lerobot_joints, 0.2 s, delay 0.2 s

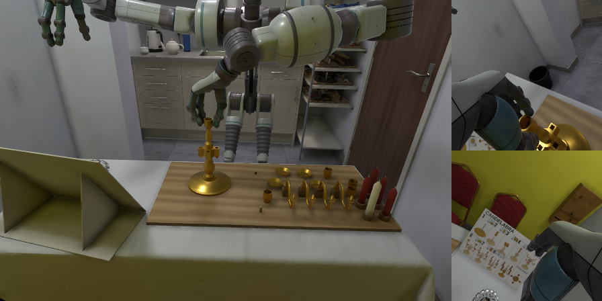R joints 33 97 14 113 89 -73 26, 605 -510 486, 0 0 -100, 100 0 0, 119, tips 21 -14 152, 30 130 154, 6 130 155. L joints 123 29 -103 101 124 -53 -53, 624 -82 254, 1 -1 -100, 36 93 0, 30, tips 24 -33 153, 34 -84 154, 8 -83 154. Torso joints 452. Base. Camera 1419 96 565, -88 -14 -46, -16 99 1
{"right_j1.pos": 32.5, "right_j2.pos": 97.1, "right_j3.pos": 14.3, "right_j4.pos": 113.4, "right_j5.pos": 89.2, "right_j6.pos": -72.8, "right_j7.pos": 26.2, "right_grip.pos": 100, "right_thumb_x.pos": 21.3, "right_thumb_y.pos": -13.6, "right_thumb_z.pos": 151.9, "right_index_x.pos": 29.9, "right_index_y.pos": 129.6, "right_index_z.pos": 153.6, "right_middle_x.pos": 5.7, "right_middle_y.pos": 130.3, "right_middle_z.pos": 154.5, "left_j1.pos": 123.4, "left_j2.pos": 29.4, "left_j3.pos": -103.3, "left_j4.pos": 100.6, "left_j5.pos": 123.7, "left_j6.pos": -53.0, "left_j7.pos": -53.3, "left_grip.pos": 25, "left_thumb_x.pos": 23.6, "left_thumb_y.pos": -32.9, "left_thumb_z.pos": 153.3, "left_index_x.pos": 33.7, "left_index_y.pos": -83.8, "left_index_z.pos": 154.5, "left_middle_x.pos": 7.7, "left_middle_y.pos": -83.4, "left_middle_z.pos": 154.0, "t1.pos": 452.5, "forward.pos": 0.0, "left.pos": 0.0, "turn_left.pos": 0.0}

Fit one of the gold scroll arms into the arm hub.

{"right_j1.pos": 32.7, "right_j2.pos": 97.0, "right_j3.pos": 14.4, "right_j4.pos": 113.5, "right_j5.pos": 89.2, "right_j6.pos": -72.9, "right_j7.pos": 26.3, "right_grip.pos": 100, "right_thumb_x.pos": 21.2, "right_thumb_y.pos": -13.5, "right_thumb_z.pos": 151.9, "right_index_x.pos": 30.0, "right_index_y.pos": 129.5, "right_index_z.pos": 153.6, "right_middle_x.pos": 5.7, "right_middle_y.pos": 130.2, "right_middle_z.pos": 154.5, "left_j1.pos": 125.2, "left_j2.pos": 30.5, "left_j3.pos": -101.8, "left_j4.pos": 101.2, "left_j5.pos": 124.8, "left_j6.pos": -55.1, "left_j7.pos": -52.2, "left_grip.pos": 29, "left_thumb_x.pos": 21.7, "left_thumb_y.pos": -31.1, "left_thumb_z.pos": 153.3, "left_index_x.pos": 33.7, "left_index_y.pos": -86.0, "left_index_z.pos": 154.4, "left_middle_x.pos": 8.7, "left_middle_y.pos": -84.6, "left_middle_z.pos": 154.0, "t1.pos": 452.1, "forward.pos": 0.1, "left.pos": 0.1, "turn_left.pos": 0.0}
